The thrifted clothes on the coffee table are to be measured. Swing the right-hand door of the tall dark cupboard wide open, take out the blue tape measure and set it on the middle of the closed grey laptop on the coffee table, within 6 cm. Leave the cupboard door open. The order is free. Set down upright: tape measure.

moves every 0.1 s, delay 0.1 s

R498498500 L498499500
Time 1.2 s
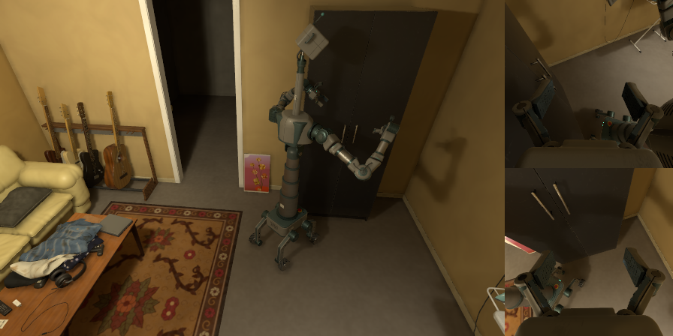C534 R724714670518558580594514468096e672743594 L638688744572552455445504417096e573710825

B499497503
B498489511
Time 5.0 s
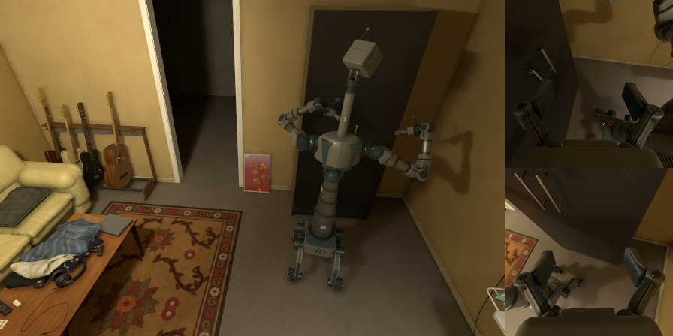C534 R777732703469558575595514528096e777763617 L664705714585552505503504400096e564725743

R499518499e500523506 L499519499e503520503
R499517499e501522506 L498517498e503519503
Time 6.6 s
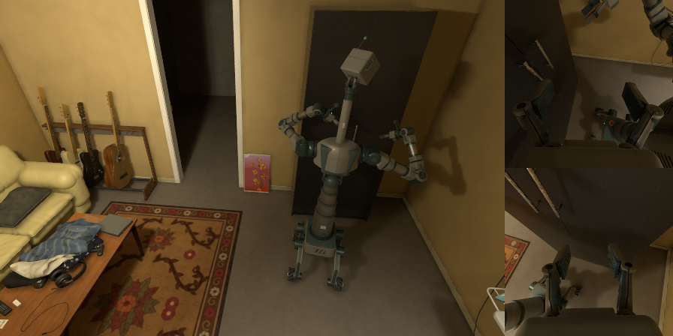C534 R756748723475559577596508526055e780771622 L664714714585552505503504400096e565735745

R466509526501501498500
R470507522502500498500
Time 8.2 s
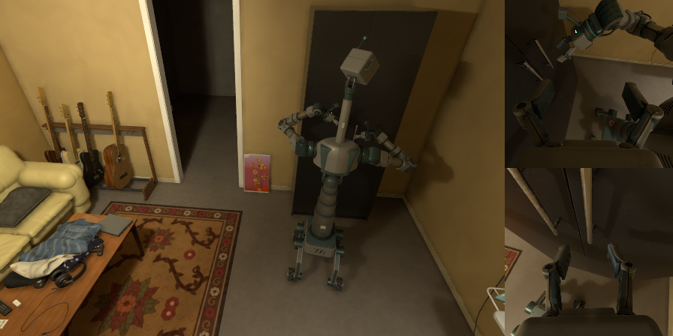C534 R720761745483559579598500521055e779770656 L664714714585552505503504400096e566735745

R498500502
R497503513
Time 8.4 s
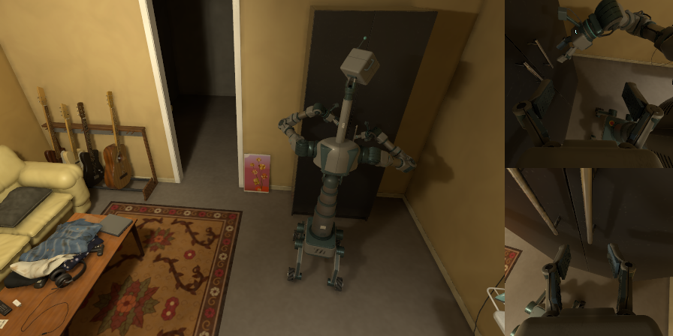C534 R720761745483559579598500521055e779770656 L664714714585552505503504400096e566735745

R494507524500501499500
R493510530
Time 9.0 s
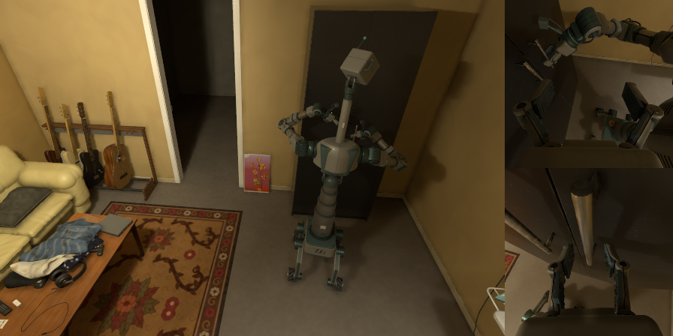C534 R717767761484559579598500520036e772776668 L664714714585552505503504400096e566735745

R499499501500500500473
hold
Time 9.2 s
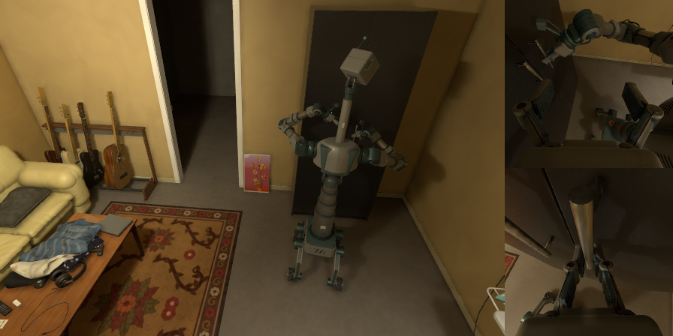C534 R717767762484559579598500520011e771776669 L664714714585552505503504400096e566735745

hold
hold
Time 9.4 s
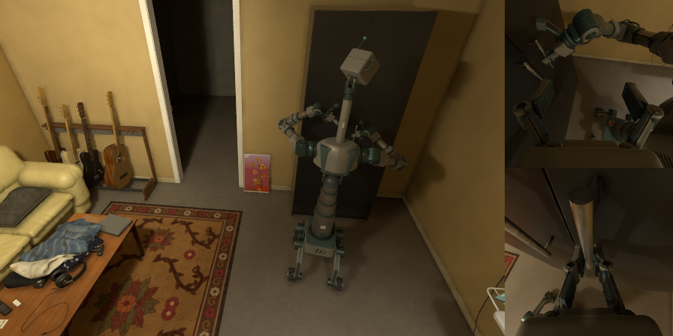C534 R717767762484559579598500520011e771776669 L664714714585552505503504400096e566735745

hold
hold
hold
R499497498
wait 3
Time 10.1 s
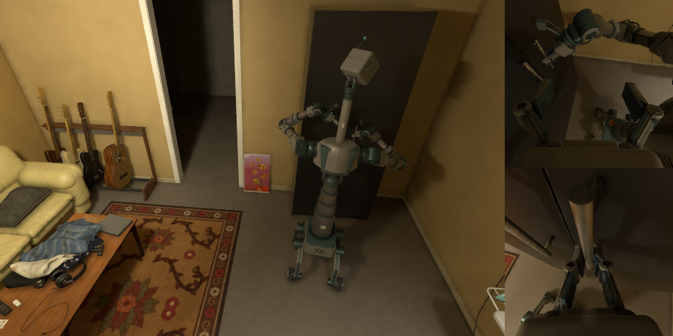C534 R717767762484559579598500520011e771776669 L664714714585552505503504400096e566735745

R499496490501497500500
R499496481501494500500
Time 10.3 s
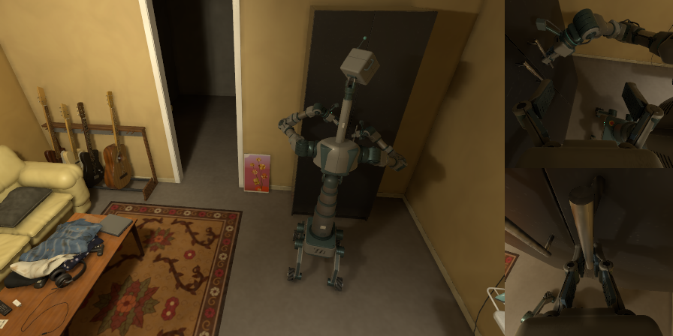C534 R717767762483559579598500521011e771776669 L664714714585552505503504400096e566735745

R501497468500489500500
R503497457500485499500
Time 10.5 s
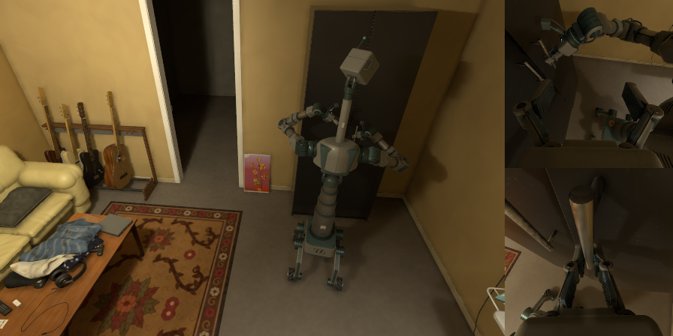C534 R717767758479559578597500526011e773776665 L664714714585552505503504400096e566735745

R506497450500482499500
R508498451500482499500
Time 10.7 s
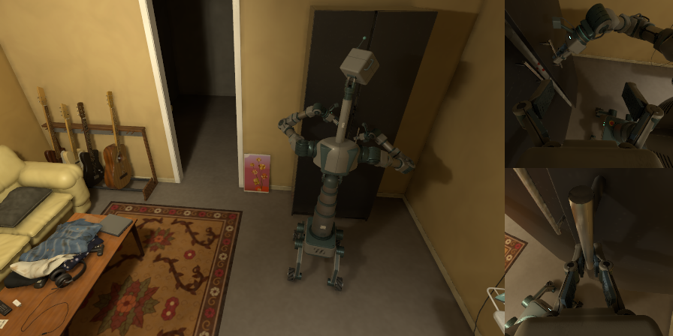C534 R718767748469559575593501538011e778773656 L664714714585552505503504400096e566735745

R508498462500487499500
R506498473500491499500
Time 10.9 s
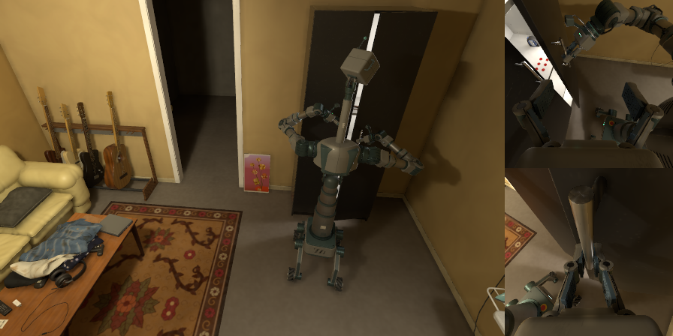C534 R720767738459558570587501550011e783765642 L665714713585552505503504400096e566735745

R505498480500493499500
R504498480500492499500e506444468
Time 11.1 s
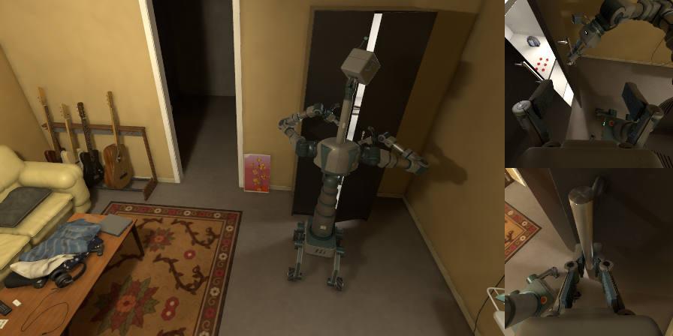C534 R721767733455558568584501555011e786758633 L665714713585552505503504400096e566735745

R503499477499491499500e501412470
R506499471499492498500e491402469
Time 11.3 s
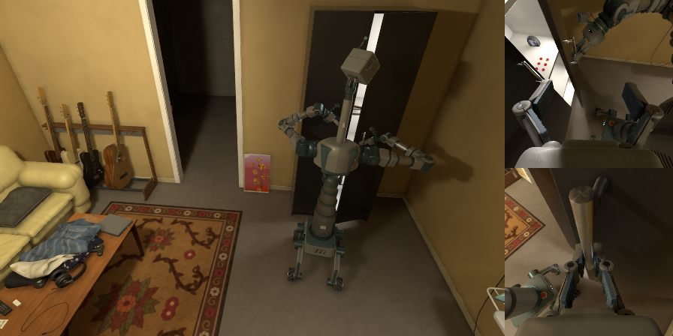C534 R722767730451558565580500560011e787746626 L665714714585552505503504400096e565735745

R511499464499494498500e483430465
R516499460499495499500e481463460
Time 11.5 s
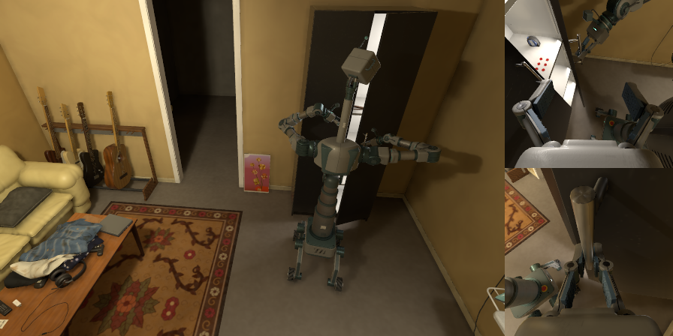C534 R725767724448558563577500564011e785725620 L665714714585552505503504400096e565735745

R521499456499495499500e480480454
R525499454499496499500
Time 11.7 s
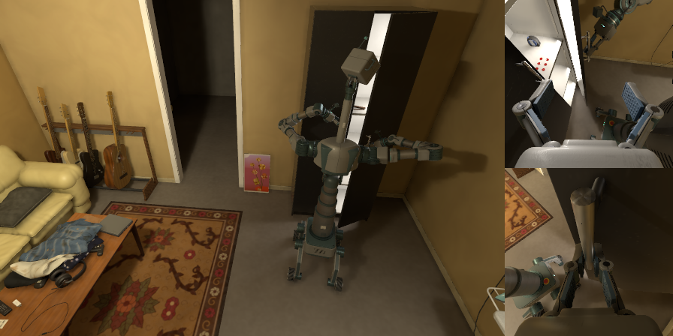C534 R729766716446558561574500567011e781716611 L664714714585552505503504400096e565735745

R529499454499497499500
R532499457499497500500
